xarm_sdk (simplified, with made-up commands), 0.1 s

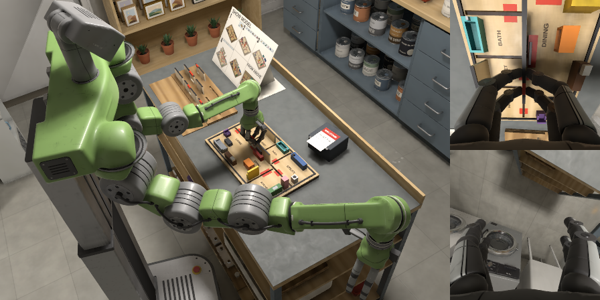R 623 -466 298, 0 0 -100, 76 64 0, 126, tips 18 -74 147, 18 74 147, -18 74 147, -18 -74 147. L 508 288 75, 1 -2 -100, -95 -32 -1, 0, tips 18 6 146, 18 -10 146, -18 -10 146, -18 7 146. Base. Camera 244 -926 1353, 8 68 -73, 97 -21 -10
right.set_servo_cartesian([623.5, -466.1, 298.0, 179.8, -0.1, 130.1])
right.set_gripper_position(850)
right.move_thumb(18.4, -73.8, 146.7)
right.move_index(18.4, 73.7, 146.7)
right.move_middle(-18.4, 73.7, 146.7)
right.move_ring(-18.4, -73.7, 146.7)
left.set_servo_cartesian([507.7, 288.1, 75.1, -179.7, -1.6, -71.4])
left.set_gripper_position(3)
left.move_thumb(18.2, 6.3, 146.4)
left.move_index(18.4, -10.1, 145.9)
left.move_middle(-18.4, -9.6, 145.7)
left.move_ring(-18.4, 6.8, 145.7)
base.move(0.0, 0.0, 0.0)

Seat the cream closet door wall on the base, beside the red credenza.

right.set_servo_cartesian([623.6, -466.0, 298.0, 179.9, -0.1, 130.1])
left.set_servo_cartesian([507.2, 289.9, 71.8, -179.8, -1.7, -71.4])
left.set_gripper_position(0)
left.move_thumb(18.2, -7.5, 139.6)
left.move_index(18.4, 9.1, 136.6)
left.move_middle(-18.4, 9.4, 136.5)
left.move_ring(-18.4, -9.3, 137.7)
base.move(0.0, -0.1, 0.0)
